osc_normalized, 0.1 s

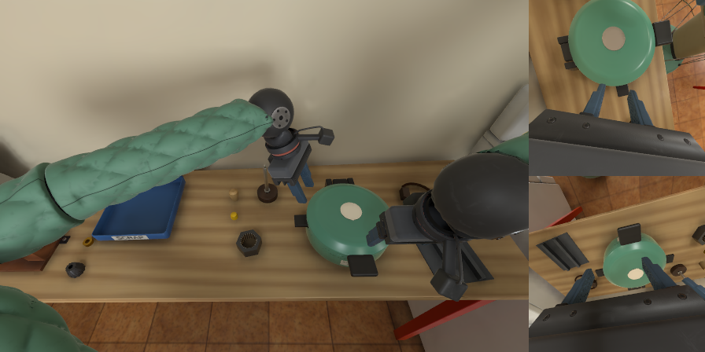R 451 64 184, 26 0 -97, 0 100 0, 85. L 592 217 157, -14 -34 -93, -91 41 -1, 40. Camera 243 274 601, 67 6 -74, 1 -100 -7

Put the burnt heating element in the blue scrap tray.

[0.014, -0.135, 0.000, 0.000, 0.000, -0.001, -0.54, 0.023, -0.106, -0.017, 0.025, -0.017, -0.106, 0.26]
